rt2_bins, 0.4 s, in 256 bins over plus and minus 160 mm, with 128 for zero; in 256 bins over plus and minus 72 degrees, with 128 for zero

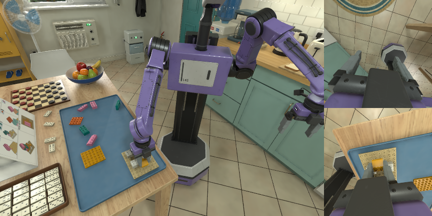R 584 -196 65, 0 1 -100, 66 -75 0, 30. L 443 407 240, 0 0 -100, 0 -100 0, 94. Base. Camera 1012 -56 720, -78 -12 -62, -18 98 3

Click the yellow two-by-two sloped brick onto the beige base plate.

0 128 127 115 127 128 127 202 128 128 128 128 128 128 0 128 128 128
